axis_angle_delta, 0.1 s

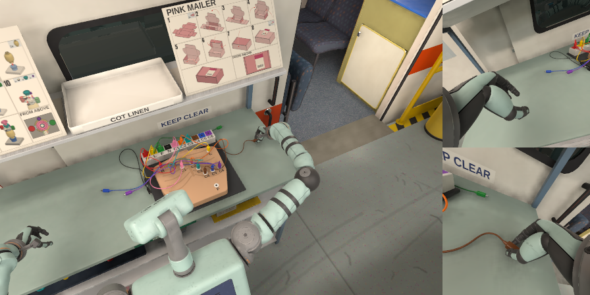R 621 -554 12, 13 34 -93, 94 -35 0, 2, tips 14 29 104, 14 49 105, 6 38 53. L 428 363 200, 9 -41 -91, -98 -20 0, 16, tips 13 -19 104, 13 -59 105, 5 -36 62. Base. Camera -170 14 1096, 58 -28 -76, -44 -90 -2

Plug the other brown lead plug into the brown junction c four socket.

right position: 0.0 0.0 -0.1; rotation: -0.15 0.68 0.72 0.1; gripper: 0.0; thumb: 0.0 -0.1 0.0; index: 0.0 0.1 0.0; middle: 0.0 0.0 0.0
left position: 0.0 0.0 0.0; thumb: 0.0 0.0 0.0; index: 0.0 0.1 0.0; middle: 0.0 0.0 0.0
